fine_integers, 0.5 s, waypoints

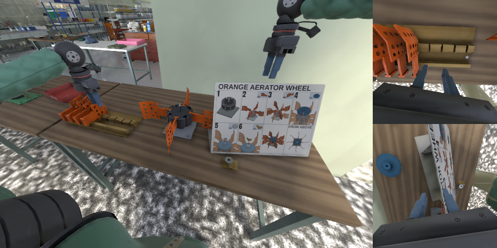R 709 -146 298, -14 -4 -99, -96 -25 15, 40. L 518 592 152, 0 0 -100, -19 -98 0, 36. Base. Camera 140 27 475, 72 21 -66, 28 -96 0
70900,-14644,29831,23860,-18505,-1377,3983,51801,59200,15160,-31261,2990,51,3602,0,0,0

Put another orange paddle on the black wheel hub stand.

70888,-14619,29858,23861,-18502,-1383,3983,49728,66234,12934,-31382,-102,88,3602,41,-38,1
